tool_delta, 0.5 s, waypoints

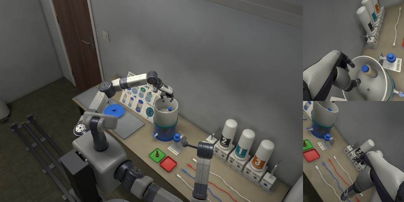R 265 1116 780, 0 100 0, 37 0 93, 96, tips 15 -12 123, 21 106 124, 4 106 125, -13 107 122, -28 104 102. L 101 1158 1281, 0 100 0, -100 0 -2, 22, tips 15 -21 124, 15 -73 125, 6 -43 74, -10 -40 65, -21 -39 59. Base. Camera 1519, -1 67 74, 100 1 0

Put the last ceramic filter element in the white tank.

R501500500500500500500t500500500 L416617504501500483501t500501500i500500500m500500500r500500500l500500501 B500500500
